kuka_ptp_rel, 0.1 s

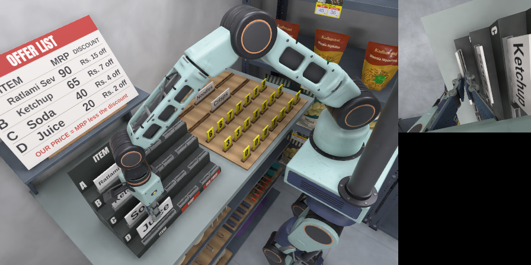R joints -47 44 16 85 -13 52 -24, 333 478 116, -1 0 -100, 100 1 -1, 4. Torso joints 432. Base. Camera -94 656 847, 52 -48 -70, -75 -66 -10

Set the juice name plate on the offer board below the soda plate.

PTP_REL {A1 -0.10, A2 0.74, A3 -0.19, A4 0.40, A5 -0.24, A6 -1.19, A7 0.19}
GRIP(0.0)
